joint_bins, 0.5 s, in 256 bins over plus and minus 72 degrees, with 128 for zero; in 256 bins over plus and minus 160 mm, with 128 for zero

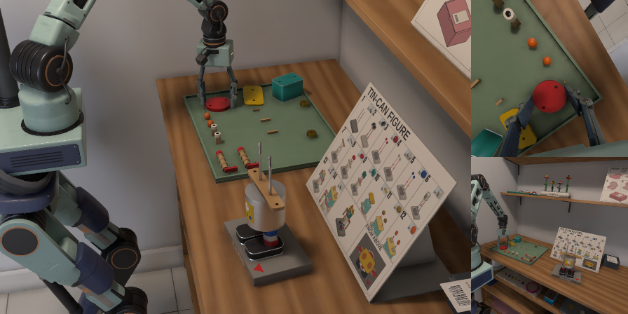R joints -45 45 -19 97 21 41 127, 474 272 29, 0 1 -100, -93 36 0, 74. Torso joints 345. Base. Camera 222 -1551 1012, 14 83 -54, 98 -18 -4

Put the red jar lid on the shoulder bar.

127 118 125 130 124 136 127 120 128 128 128 128
